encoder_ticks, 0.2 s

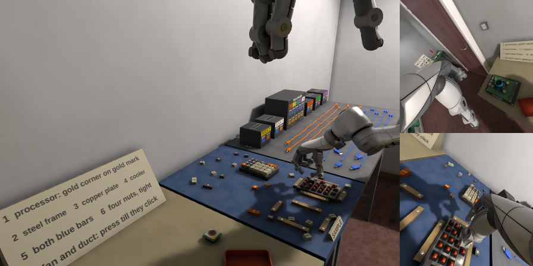R joints -33 15 -12 132 -26 -84 69, 279 -403 47, 0 0 -100, 51 -86 0, 10, tips 17 32 122, 18 70 124, 7 47 78, -11 43 71. L joints 98 46 -63 85 -108 88 -121, 672 48 521, 0 0 -100, -100 0 0, 104, tips 9 10 133, 25 -112 135, 6 -113 135, -11 -113 131. Torso joints 861. Base. Camera 874 288 542, -28 -89 -36, -95 32 -4
1672,2221,1910,3551,1755,1097,2835,10,17,32,122,18,70,124,7,47,78,-11,43,71,3163,2568,1335,3012,814,3048,669,104,9,10,133,25,-112,135,6,-113,135,-11,-113,131,861,0,0,2048

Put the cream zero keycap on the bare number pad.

1734,2277,1937,3526,1834,1097,2800,10,17,32,122,18,70,124,7,47,80,-11,44,71,3163,2568,1334,3012,814,3048,669,104,9,10,133,25,-112,135,6,-113,135,-11,-113,131,861,0,0,2048
